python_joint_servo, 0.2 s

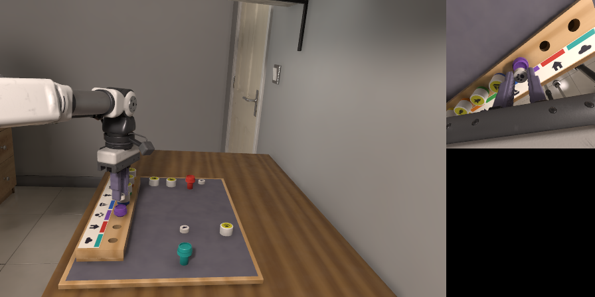R joints 78 106 -86 132 -76 82 -86, 587 -62 101, 1 0 -100, -64 -77 -1, 21. Torso joints 602. Base. Camera 478 -851 459, 41 87 -28, 91 -41 9
arm.servo_j([1.363, 1.847, -1.497, 2.311, -1.327, 1.432, -1.500])
arm.gripper.move(0.021)
torso.move(0.602)
base.move(0.000, 0.000, 0.000)

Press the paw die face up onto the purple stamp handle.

arm.servo_j([1.362, 1.848, -1.498, 2.312, -1.328, 1.432, -1.499])
arm.gripper.move(0.000)
